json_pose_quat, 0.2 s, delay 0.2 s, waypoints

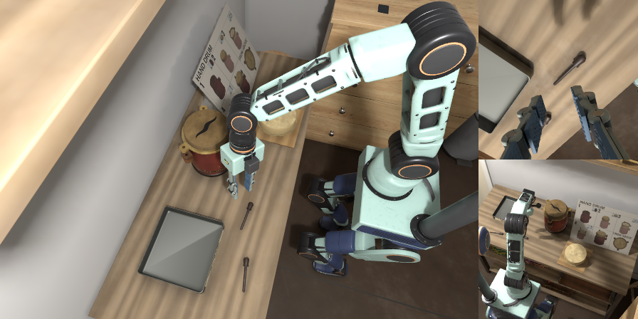R 446 171 185, -3 20 -98, -62 -77 -14, 37. Base. Camera 344 481 950, 15 -46 -88, -96 -28 -2
{"arm": {"position": [0.446, 0.171, 0.185], "rotation": [0.092, -0.940, 0.325, 0.047], "gripper": 0.037}, "base": [0.000, 0.000, 0.000]}

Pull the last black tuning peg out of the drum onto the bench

{"arm": {"position": [0.479, 0.089, 0.240], "rotation": [0.045, -0.985, 0.168, 0.015]}}
